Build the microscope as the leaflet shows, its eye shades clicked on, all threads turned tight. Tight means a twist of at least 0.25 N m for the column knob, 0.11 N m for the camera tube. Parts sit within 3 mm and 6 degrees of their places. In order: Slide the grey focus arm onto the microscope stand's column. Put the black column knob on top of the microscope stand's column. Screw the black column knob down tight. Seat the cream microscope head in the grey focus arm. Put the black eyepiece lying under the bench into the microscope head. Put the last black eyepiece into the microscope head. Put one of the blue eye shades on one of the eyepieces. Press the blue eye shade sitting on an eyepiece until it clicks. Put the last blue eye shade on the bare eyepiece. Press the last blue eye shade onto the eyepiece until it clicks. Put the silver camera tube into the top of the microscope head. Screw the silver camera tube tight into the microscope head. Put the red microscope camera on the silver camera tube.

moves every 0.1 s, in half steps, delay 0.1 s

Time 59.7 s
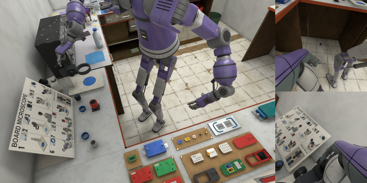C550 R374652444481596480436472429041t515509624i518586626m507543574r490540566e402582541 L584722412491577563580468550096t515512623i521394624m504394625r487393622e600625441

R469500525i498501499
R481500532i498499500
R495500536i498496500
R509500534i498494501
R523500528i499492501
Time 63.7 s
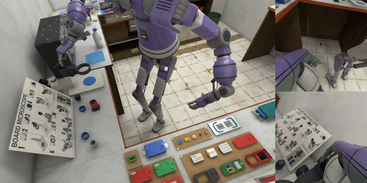C550 R376653444482596480435473429039t515509624i518584626m507543574r490540566e402583541 L584722412491577563580468550096t515512623i521394624m504394625r487393622e600625441

R462500511
R470500523
R481500532i498498499
R497500534i498496499
R509500536i497494499
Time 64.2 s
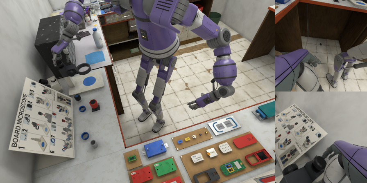C550 R368653449482596480435473429043t515509624i516591625m507543574r490540566e405582545 L584722412491577563580468550096t515512623i521394624m504394625r487393622e600625441

R523500528i498492500
R536500519i500490501
R542500503i502490501
R542502487i503491501
R539502469
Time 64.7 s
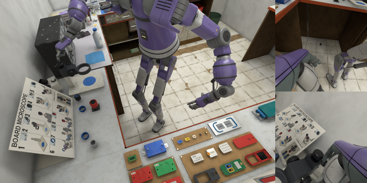C550 R374652455481596480434472430039t515509624i513583625m507543574r490540566e409582550 L584722412491577563580468550096t515512623i521394624m504394625r487393622e600625441

R527502457i503499501
R507500458i502504501
R491502464i501507501
R477502474i500509500e477496472
R468500479i499510500
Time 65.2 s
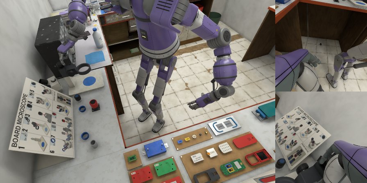C550 R378653446482596480435473429036t515509624i517576626m507543574r490540566e403583542 L584722412491577563580468550096t515512623i521394624m504394625r487393622e600625441

R477498476i498511500
R487498474i498510499
R488490480508500494500i498504499
R480480492514500486500i499498500
R478474500518500482500
